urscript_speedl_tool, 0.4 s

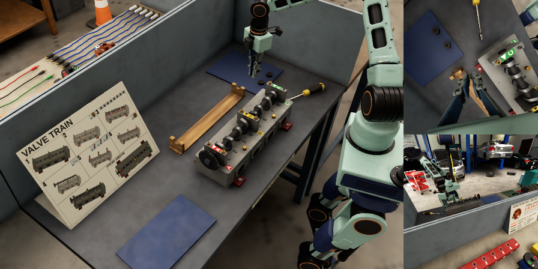R 206 976 1290, 0 100 0, 52 0 -85, 9. Base. Camera 1140, 0 72 70, 100 0 0

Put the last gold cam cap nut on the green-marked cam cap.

speedl(in_tool([0.041, 0.142, -0.085, 0.01, 0.00, -1.31]), a=5)
rq_move(255)
set_base([0.000, 0.000, 0.000])
